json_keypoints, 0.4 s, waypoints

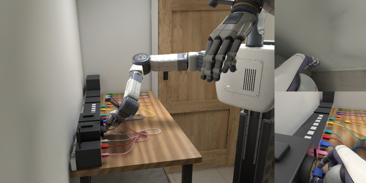R 565 -458 39, 48 -31 -82, -57 -82 -2, 11, tips 14 30 124, 15 66 126, 7 46 63, -10 44 55, -22 42 50. L 602 170 432, 0 0 -100, -100 0 0, 96, tips 15 12 123, 21 -106 124, 4 -106 125, -13 -107 122, -28 -104 102. Base. Camera 1104 463 551, -61 -74 -29, -77 64 -2
{"right": {"points": [508.2, -420.8, 138.0, 574.3, -444.9, 39.6, 556.6, -470.5, 38.8], "thumb": [14.3, 29.5, 124.2], "index": [14.9, 65.9, 126.1], "middle": [6.9, 45.6, 63.0], "ring": [-10.0, 43.7, 55.4], "little": [-21.9, 41.6, 50.3]}, "left": {"points": [601.9, 170.1, 552.4, 543.9, 170.1, 432.4, 659.9, 170.1, 432.4], "thumb": [15.1, 12.0, 123.1], "index": [21.1, -105.7, 124.2], "middle": [4.0, -106.2, 125.3], "ring": [-12.5, -106.9, 121.5], "little": [-28.1, -104.4, 102.2]}, "base": [0.0, 0.0, 0.000]}

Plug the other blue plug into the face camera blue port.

{"right": {"points": [507.6, -420.6, 138.0, 575.2, -442.6, 39.7, 554.6, -472.2, 38.8], "thumb": [15.4, 25.5, 124.2], "index": [14.9, 68.2, 125.1], "middle": [5.9, 43.9, 71.2], "ring": [-9.9, 40.3, 64.2], "little": [-21.0, 39.6, 55.9]}, "left": {"points": [601.6, 170.3, 552.6, 543.6, 170.2, 432.6, 659.6, 170.3, 432.5]}}
